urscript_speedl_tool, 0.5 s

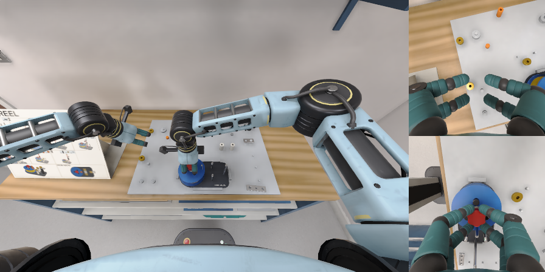R -52 488 240, 1 100 -1, -3 1 100, 6, tips 19 -11 130, 19 11 130, -19 13 131, -19 -13 130. L -263 441 335, 11 90 41, 97 0 -26, 21, tips 19 18 109, 19 -18 109, -19 -19 109, -19 19 109. Base. Head 0 52. Camera 586, 0 78 62, 100 0 0

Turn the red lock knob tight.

speedl(in_tool([0.000, 0.000, 0.000, 0.00, 0.00, 2.24]), a=5) # right
rq_move(255) # right
set_thumb([0.000, 0.000, 0.000]) # right
set_index([0.000, 0.000, 0.000]) # right
set_middle([0.000, 0.000, 0.000]) # right
set_ring([0.000, 0.000, 0.000]) # right
speedl(in_tool([0.000, 0.000, 0.000, 0.00, 0.00, 0.00]), a=5) # left
rq_move(208) # left
set_thumb([0.000, 0.000, 0.000]) # left
set_index([0.000, 0.000, 0.000]) # left
set_middle([0.000, 0.000, 0.000]) # left
set_ring([0.000, 0.000, 0.000]) # left
set_base([0.000, 0.000, 0.000])
set_head([0.00, 0.00])
